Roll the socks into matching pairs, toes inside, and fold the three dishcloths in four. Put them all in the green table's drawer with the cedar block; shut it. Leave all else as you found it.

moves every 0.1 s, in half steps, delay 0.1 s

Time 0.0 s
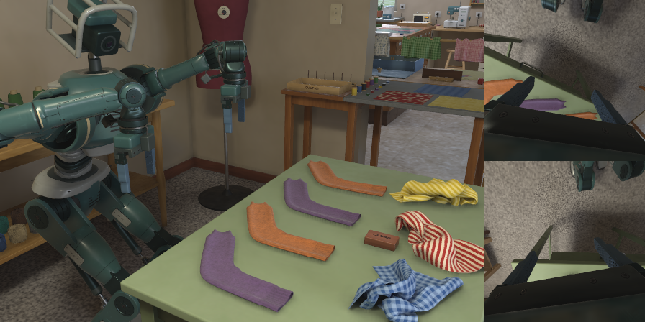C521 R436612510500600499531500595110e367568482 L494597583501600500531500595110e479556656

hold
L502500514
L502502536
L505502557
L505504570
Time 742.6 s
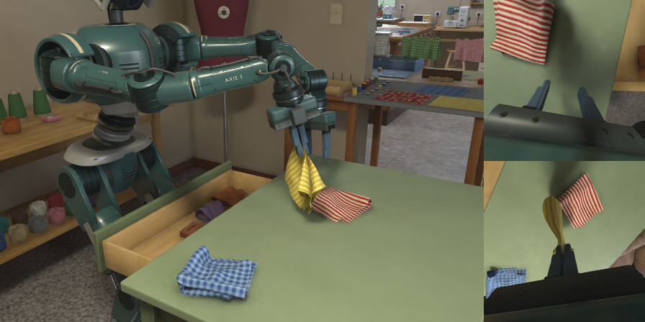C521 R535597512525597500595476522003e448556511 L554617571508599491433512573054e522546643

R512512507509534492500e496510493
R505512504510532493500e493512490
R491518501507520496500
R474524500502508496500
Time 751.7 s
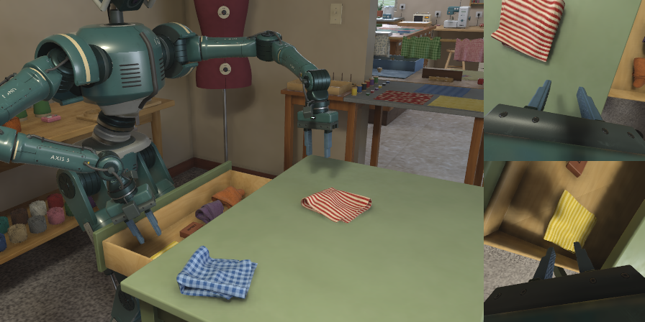C521 R439647508535593508591464522037e353565482 L555617571504599489418510557051e522548644

R494450480501496494500 L512500504494462509500
R495450477502496496500 L512502504495462510500
R494452476501494497500 L512502504493462512500
R492456474501494497503 L513500506492464510500
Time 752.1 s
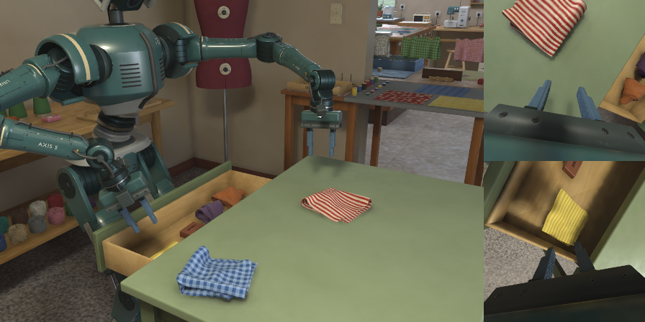C521 R438637503537592510589461524037e348558483 L558617572500599484405505532051e522549645

R492462474501496494500 L512500504494464509500
R494466468501496494500 L512502504495462510500
R495470463501496497500 L512502504493462512497
R495472456501494497500 L514502503492464510497
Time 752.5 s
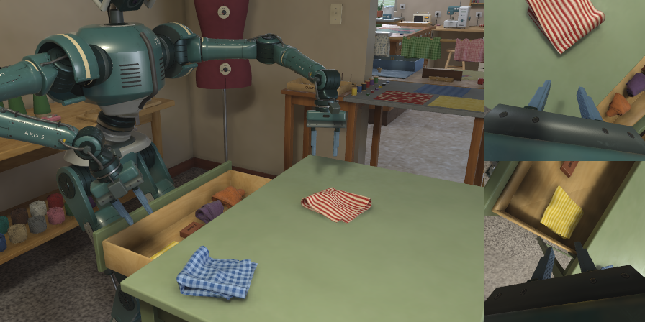C521 R437629497540591512587458527040e344552484 L560618573497598479400498505049e522550647

R495472448502494496500 L514502503494464509500
R496472443501494494500 L510502501494464509500
R497474440499496496500 L509502499494462509500
R497476437501496497500 L509502499493462512500
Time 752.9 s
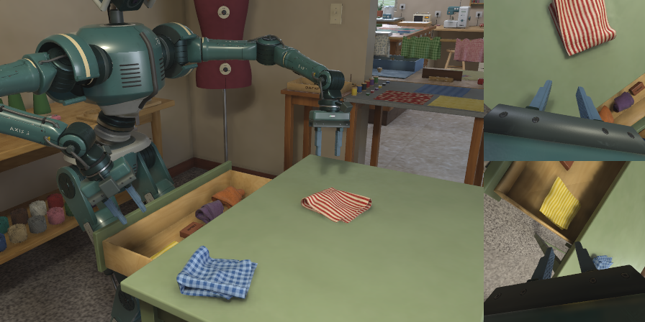C521 R436623486542590515584456530040e342549486 L563618573497596473403491479048e522552648

R498476435501494497503 L508502497493464512500
R501478435501494494500 L506502494493468514500
R502482437501494494500 L502504492490470518500
R502484441501494497500 L501504490490470521500
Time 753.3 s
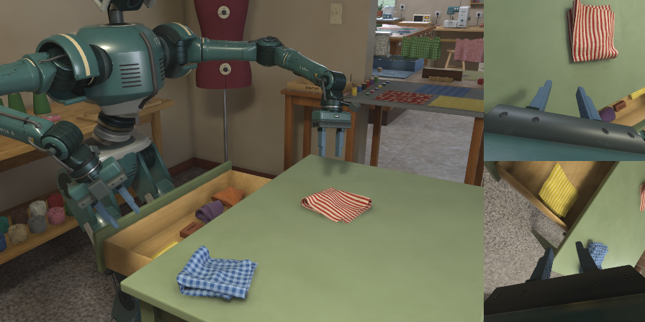C521 R435618472544588518582453533043e343550485 L564618572495594467413480456048e522553649

R502486444501496497500 L501506490491470523500
R503490450501496497500 L500506488491472523500
R505494456499494496500 L498508487491472520500
R506498462499496496500 L498508487491470520500
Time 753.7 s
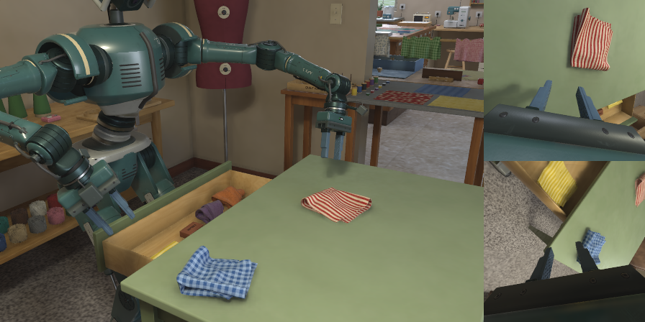C521 R436616461545587521579451536043e346553483 L564619570488590459428463441048e522557648

R508500464502498496500 L497510485490470521500
R509500466502498496500 L497510485490472521500
R510502467502496496500 L497510485491472523500e498510497
R511502469502496496500 L499510484491470523500
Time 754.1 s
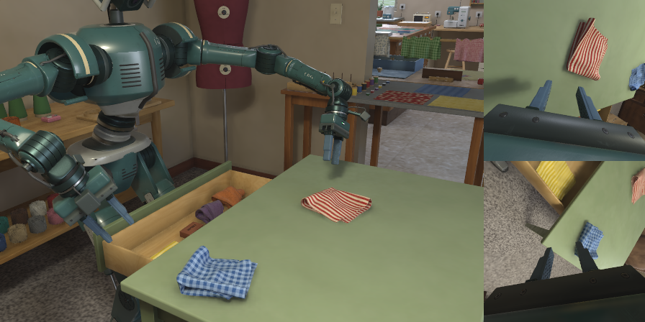C521 R438616454547585523577448537043e350556481 L564622567484585450449449430048e521560647

R511502469501498494500 L500512486490470521500
R511502469499498496500 L498514487490470521500
R509502470501498497500 L500510488489472519497
R509502473502498496500e525506491 L498514487487478513500
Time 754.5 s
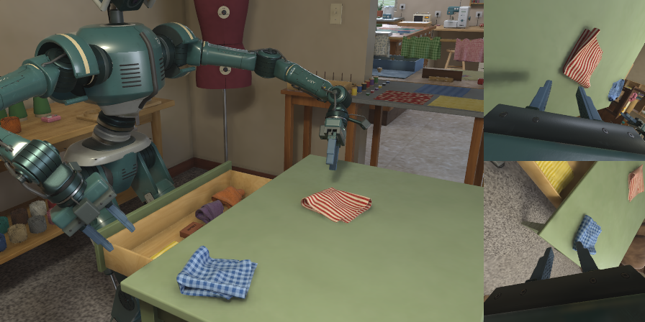C521 R440616447549583525574445538043e355559480 L564624564483578440474438426048e521563648

R508502476502498496500 L500516486483484506500
R509502477501496494500 L500520486479488504500
R509504480 L502522484479488504500
R506502484502498496500 L500524486481488503500
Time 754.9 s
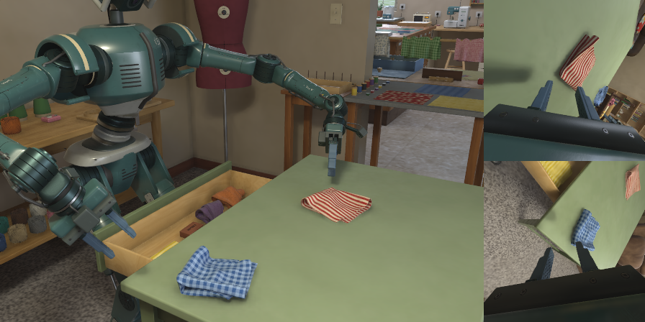C521 R442617442551581528571442539043e360561478 L564628561486569429486427433045e519570651

R506500487502498496500 L500522486481488503500
R505500492502496496500 L501514490481488503500
R504502495 L502508492481490503500
R502500496501498497500 L502504496488494500500
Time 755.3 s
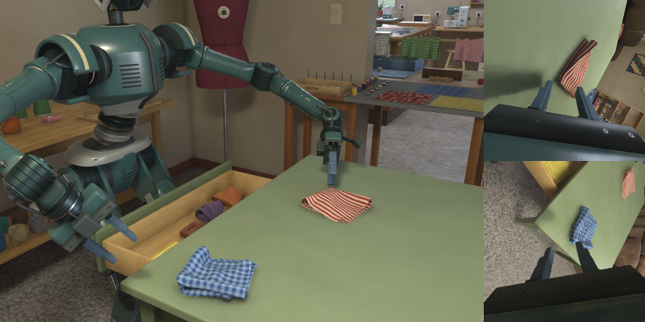C521 R443617440553579530569439539043e363563478 L564631558491558419494418443045e517576653

hold
R500500500
hold
hold
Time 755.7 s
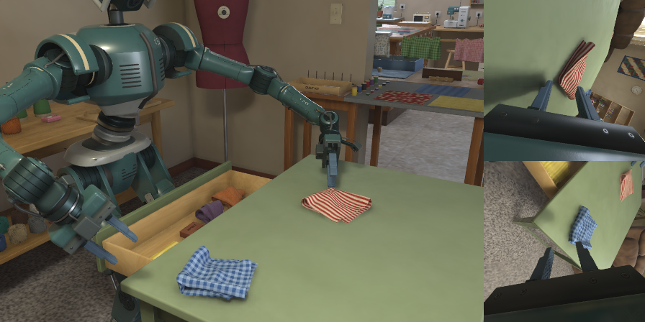C521 R443617440553579531568438540043e363563478 L564632558493555417495416446045e517577653

L498502494
L498506489
L496508486
L497508485
L496506483
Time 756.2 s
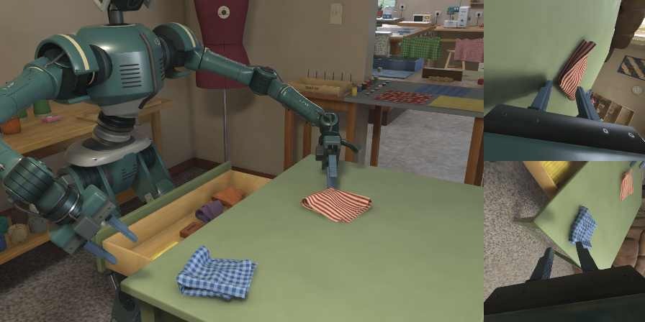C521 R443617440553579531568438540043e363563478 L564633556493555417495416446044e517578651

L496506479
L495506474498500501500
L495506474
L495506474
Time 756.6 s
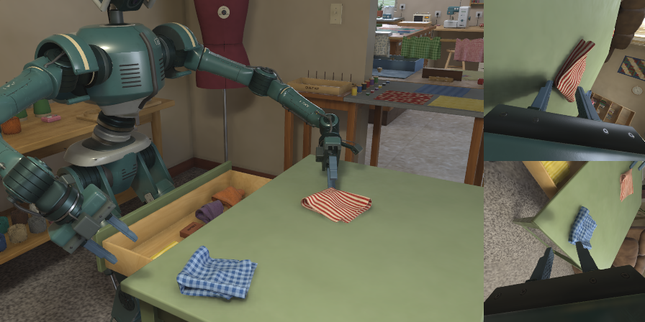C521 R443617440553579531568438540043e363563478 L563633553493555417495416446044e517578648

L495506474
L496506479
L496506486
hold
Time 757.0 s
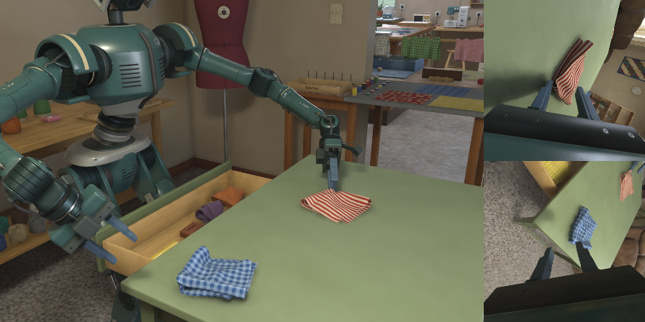C521 R443617440553579531568438540043e363563478 L563633549493555417495416446044e517578645

hold
hold
L496504498509502499503
L496500501517502496506
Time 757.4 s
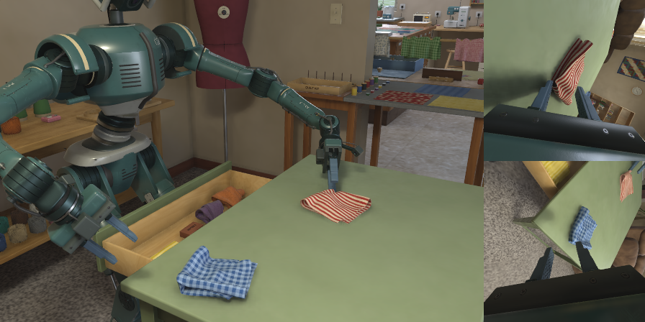C521 R443617440553579531568438539043e363563478 L563633549493557418494418444045e517577645

L496496505518502495500
L500496512520500494500
L503492508526498492500
L501494504531498492503
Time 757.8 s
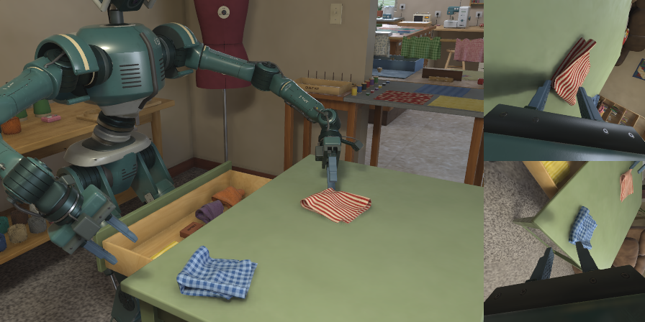C521 R443617440553579531568438539043e363563478 L563632550496569428491428431050e519570644

L499496503533498493500
L501496504535496491500
L502496503534496490500
L501496502534496490503
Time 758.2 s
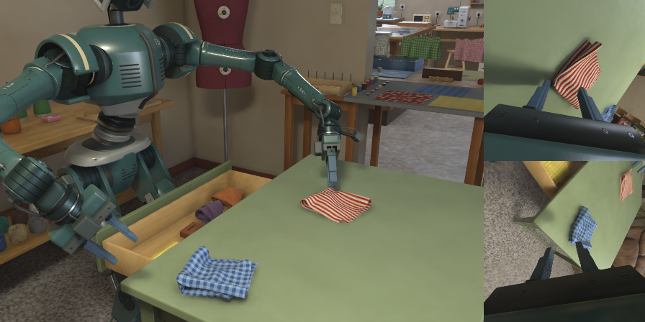C521 R443617440553579531568438539043e363563478 L563631551503585447489447416053e521559638

L501496502535496491500
L499496503535496491500
L499498503535498491500
L499498503534498490503
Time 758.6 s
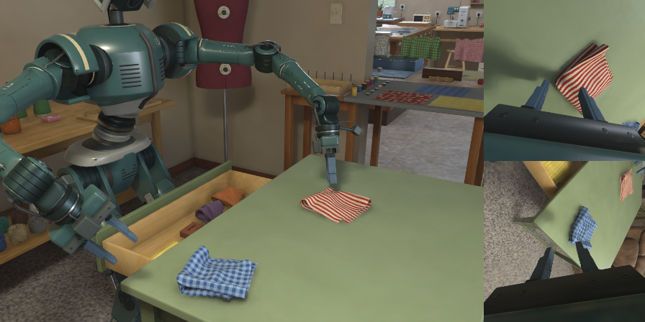C521 R443617440553579531568438539043e363563478 L563630552509595470489471405056e519553627

L499498503534496490500
L501500504532496491500
L501506502523498495500
L499512498513498498500
